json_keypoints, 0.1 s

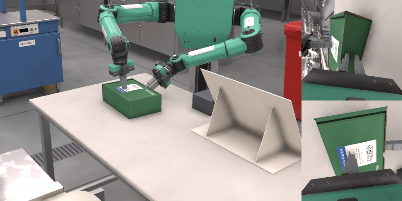R 710 -302 98, -11 10 -99, -70 70 15, 0. L 618 -213 60, 61 -62 -49, -35 35 -87, 16. Base. Camera 2431 199 759, -90 -20 -38, -22 98 1
{"right": {"points": [724.1, -314.0, 216.8, 717.4, -309.1, 96.7, 703.4, -295.2, 99.7]}, "left": {"points": [544.8, -138.6, 118.9, 611.4, -207.0, 43.9, 623.9, -219.7, 75.3]}, "base": [0.0, 0.0, 0.000]}

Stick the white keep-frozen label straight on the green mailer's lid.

{"right": {"points": [711.1, -300.7, 210.8, 703.5, -295.2, 90.7, 688.6, -280.4, 94.2]}, "left": {"points": [547.4, -140.5, 117.4, 613.6, -208.4, 41.8, 626.2, -221.3, 72.9]}, "base": [0.0, 0.1, -0.001]}
